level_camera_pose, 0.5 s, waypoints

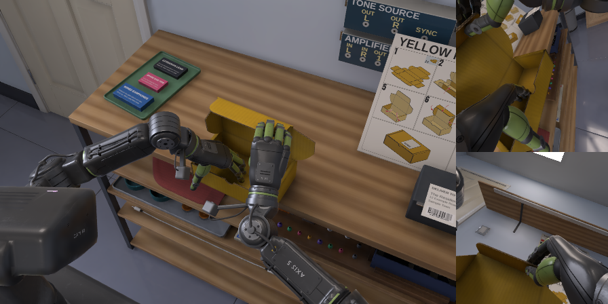R 38 726 675, 14 16 98, 10 -98 15, 0, tips 15 40 123, 21 52 125, 5 53 124, -13 52 123, -28 52 109. L -76 905 672, -4 100 0, -97 -4 -23, 96, tips 15 12 123, 21 -106 124, 3 -108 125, -13 -107 122, -28 -104 103. Base. Camera 1704, -4 76 65, 100 6 0
R510682419514516598510402515000t500500500i500500500m500500500r500500500l500500500 L481726418496600500403496477096t500500500i500500500m500500500r500500500l500500500 B500500500

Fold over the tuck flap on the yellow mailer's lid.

R510685420514516598510402515001t501497500i501504500m500503501r500503500l500501500 L481728418492600498403492477096t500499501m501504501l500499500
